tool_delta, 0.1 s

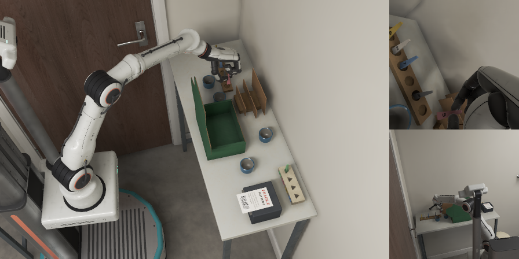R 97 1450 1200, 25 91 -33, 86 -5 52, 0, tips 24 52 154, 27 77 157, 9 62 97, -14 58 87, -31 57 79. Base. Camera 1541, -3 84 55, 100 4 0

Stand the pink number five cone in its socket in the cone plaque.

R454496495514497495500t500502499i500498499m500500500r500500500l500500500 B500500500
